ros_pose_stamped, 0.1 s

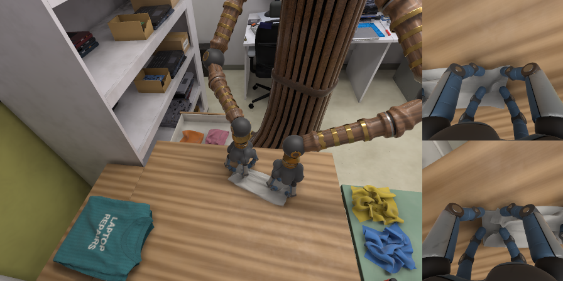R 565 124 802, 0 0 -100, 52 86 0, 55, tips 0 -37 179, 37 0 180, -1 37 179, -37 0 179. L 507 329 800, 0 0 -100, -87 49 0, 55, tips 0 37 179, 37 0 179, 0 -37 179, -37 0 179. Base. Camera 1010 542 1699, -38 -55 -74, -74 66 -11
right_pose: {position: {x: 0.5652, y: 0.1242, z: 0.8024}, orientation: {x: -0.269, y: -0.963, z: -0.002, w: 0.001}}
right_gripper: {position: 0.0548}
right_thumb: {thumb_x: 0.0000, thumb_y: -0.0374, thumb_z: 0.1788}
right_index: {index_x: 0.0370, index_y: -0.0004, index_z: 0.1796}
right_middle: {middle_x: -0.0009, middle_y: 0.0371, middle_z: 0.1790}
right_ring: {ring_x: -0.0372, ring_y: -0.0001, ring_z: 0.1788}
left_pose: {position: {x: 0.5070, y: 0.3293, z: 0.7998}, orientation: {x: 0.507, y: -0.862, z: -0.001, w: 0.001}}
left_gripper: {position: 0.0548}
left_thumb: {thumb_x: 0.0000, thumb_y: 0.0371, thumb_z: 0.1789}
left_index: {index_x: 0.0371, index_y: 0.0001, index_z: 0.1789}
left_middle: {middle_x: -0.0001, middle_y: -0.0373, middle_z: 0.1789}
left_ring: {ring_x: -0.0367, ring_y: 0.0003, ring_z: 0.1789}
base: {forward: 0.0000, left: 0.0000, turn_left: 0.000}

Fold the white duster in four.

right_pose: {position: {x: 0.5658, y: 0.1243, z: 0.8194}, orientation: {x: -0.269, y: -0.963, z: 0.000, w: 0.001}}
right_gripper: {position: 0.0542}
right_thumb: {thumb_x: 0.0000, thumb_y: -0.0372, thumb_z: 0.1788}
right_index: {index_x: 0.0366, index_y: -0.0008, index_z: 0.1796}
right_middle: {middle_x: -0.0018, middle_y: 0.0366, middle_z: 0.1790}
right_ring: {ring_x: -0.0377, ring_y: -0.0002, ring_z: 0.1790}
left_pose: {position: {x: 0.5070, y: 0.3297, z: 0.7987}, orientation: {x: 0.507, y: -0.862, z: -0.001, w: 0.001}}
left_gripper: {position: 0.0555}
left_thumb: {thumb_x: 0.0000, thumb_y: 0.0374, thumb_z: 0.1790}
left_index: {index_x: 0.0368, index_y: 0.0005, index_z: 0.1790}
left_middle: {middle_x: -0.0006, middle_y: -0.0374, middle_z: 0.1790}
left_ring: {ring_x: -0.0392, ring_y: 0.0014, ring_z: 0.1798}
